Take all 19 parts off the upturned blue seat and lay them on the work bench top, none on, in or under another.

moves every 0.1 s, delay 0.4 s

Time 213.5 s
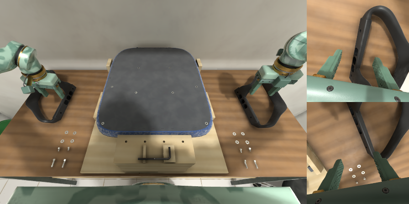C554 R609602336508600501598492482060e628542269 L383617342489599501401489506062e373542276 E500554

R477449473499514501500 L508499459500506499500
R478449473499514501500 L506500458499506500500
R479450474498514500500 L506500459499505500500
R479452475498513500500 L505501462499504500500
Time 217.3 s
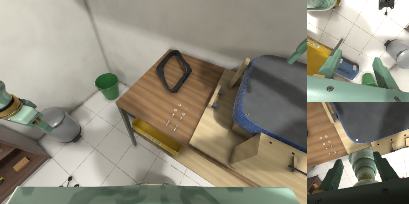C554 R584547307500600500576500436060e630513255 L394612300500600500403499525062e360539239 E500554

B487540545
B488537542
B490533538
B491530535
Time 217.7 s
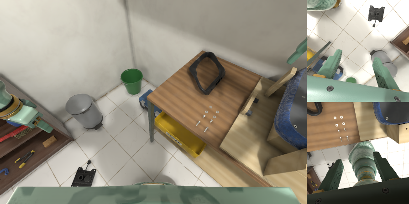C554 R584547307500600500576500436060e630513255 L394612300500600500403500525062e360539239 E500554

B492527531
B493524527
B494520522
B495515517
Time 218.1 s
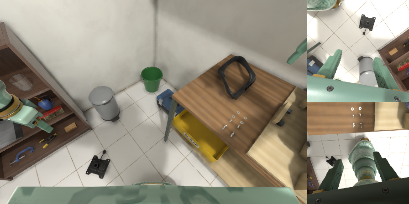C554 R584547307500600500576500436060e630513255 L394612301500600501403500525062e360539239 E500554

B497511513
B498507508
hold
hold
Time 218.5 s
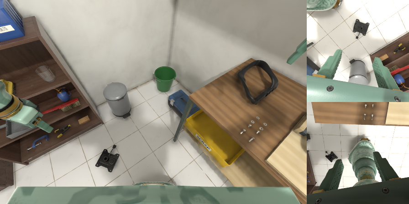C554 R584547307500600500576500436060e630513255 L394612301500600501403500525062e360539239 E500554

hold
hold
hold
L502508498
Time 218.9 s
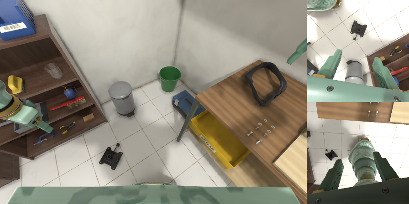C554 R584547307500600500576500436060e630513255 L394612301500600500403500525062e360539239 E500554

L505519496
L509534493500501500500
L512547490500502500500
L514554489500502500500
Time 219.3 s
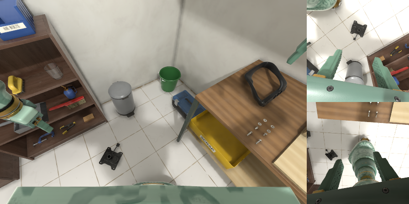C554 R584547307500600500576500436060e630513255 L394612301500600500403499525062e360539239 E500554

L515556489500502500500
L516556488
L516556488501502499500
L517556487501502499500e514526527
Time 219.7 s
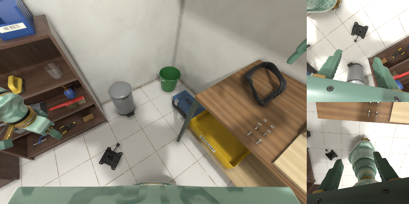C554 R584547307500600500576500436060e630513255 L397627298499600500404499527062e360541244 E500554

L519555486500502500500
L521554485
L522553484501501500500
L523553484501502500500
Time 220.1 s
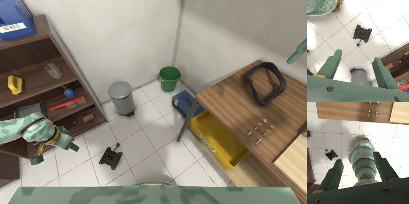C554 R584547307500600500576500436060e630513255 L404652293500600500404500530062e364550255 E500554

L523553484
L522550485500501500500e529540506
L520546486500502500500e529536503
L515535490e524527499
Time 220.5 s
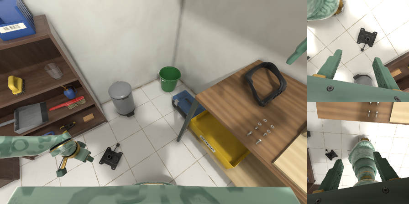C554 R584547307500600500576500436060e630513255 L413677286500600500405500532062e373566265 E500554

L509521493e516517498
L504510496
hold
hold
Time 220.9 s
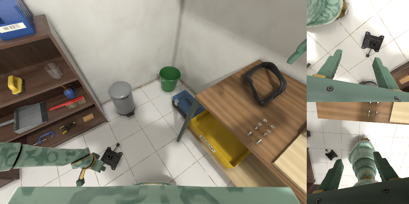C554 R584547307500600500576500436060e630513255 L423699279500600499406500534062e386584267 E500554

hold
hold
R493502504500499500500
R485506510500498500500
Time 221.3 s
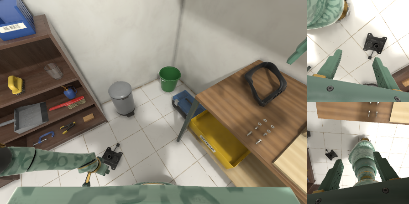C554 R584547307500600500576500436060e630513255 L426706277500600499406500535062e390588267 E500554

R474511519500496500500
R464515526500494500500
R457517530501493500500
R455519531501493500500
R454519531501493500500
